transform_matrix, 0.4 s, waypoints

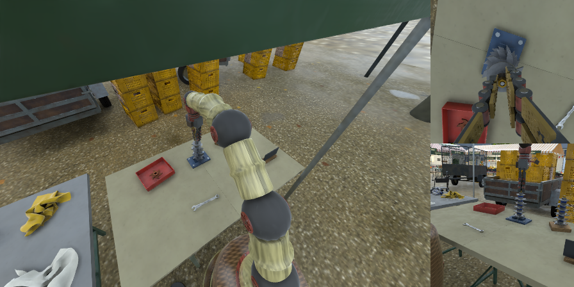R 743 119 214, 1 0 -100, -77 -64 -1, 12. Base. Camera 58 173 859, 68 -18 -71, -25 -97 0
matrix: 0.639 -0.769 0.005 0.743 -0.769 -0.639 0.004 0.119 0.001 -0.006 -1.000 0.214; gripper: 0.012
base: 0.000 0.000 0.000

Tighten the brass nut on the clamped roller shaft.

matrix: -0.169 -0.986 0.004 0.740 -0.986 0.169 0.005 0.119 -0.006 -0.003 -1.000 0.214; gripper: 0.000
